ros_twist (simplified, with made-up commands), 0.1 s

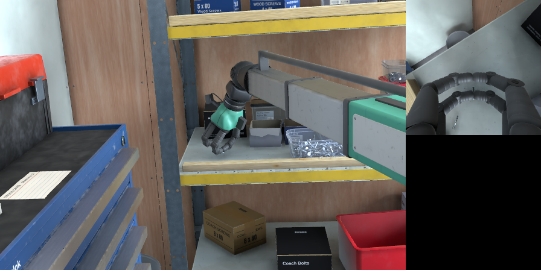R 429 -937 21, 37 -28 -89, -60 -80 0, 0, tips 18 -7 130, 18 6 130, -18 7 131, -18 -7 131. Camera 375 547 478, 6 -96 -27, -100 -4 -7

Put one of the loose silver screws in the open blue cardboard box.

twist: {linear: {x: -0.022, y: -0.001, z: 0.027}, angular: {x: -0.22, y: -0.14, z: -0.07}}
gripper: {position: 0.000}
thumb: {thumb_x: 0.000, thumb_y: 0.000, thumb_z: 0.000}
index: {index_x: 0.000, index_y: 0.000, index_z: 0.000}
middle: {middle_x: 0.000, middle_y: 0.000, middle_z: 0.000}
ring: {ring_x: 0.000, ring_y: 0.000, ring_z: 0.000}
